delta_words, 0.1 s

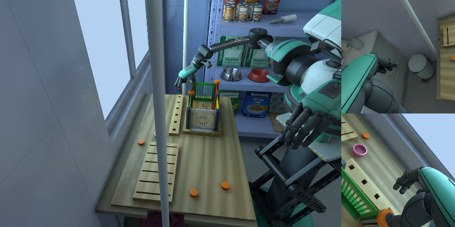R 76 560 994, 2 100 0, -98 2 -20, 46, tips 15 16 124, 24 78 126, 7 77 125, -10 40 66, -22 39 59. L 317 337 386, 0 100 0, 90 0 44, 96, tips 15 12 123, 21 -106 124, 4 -106 125, -13 -107 122, -28 -104 102. Base. Camera 754, -1 59 81, 100 1 0

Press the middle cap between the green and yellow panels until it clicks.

R left 6 up 16 near 3 tipleft 1 close 2t501502501i500500500m500500500r500500500l500500500 L left 1 up 1 away 1 B500500500
